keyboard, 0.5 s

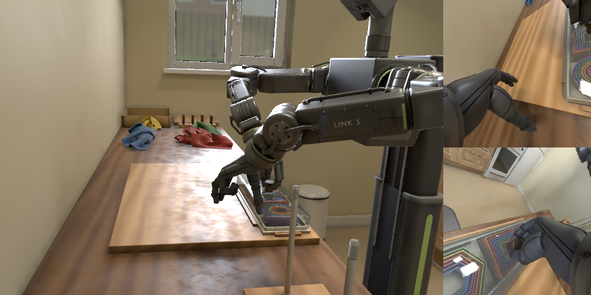R 133 306 916, -3 100 -3, 61 -1 -79, 14, tips 12 26 103, 21 53 105, 5 53 105, -8 36 47, -18 35 43. L 45 283 721, 0 100 -1, 81 0 -59, 81, tips 13 11 103, 20 -89 104, 5 -89 105, -8 -33 56, -18 -33 50. Base. Camera 388, 1 22 97, 100 -4 0

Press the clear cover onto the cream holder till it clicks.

R> f1 w1 l1 x14 thumb 1 0 1 index -1 -1 0
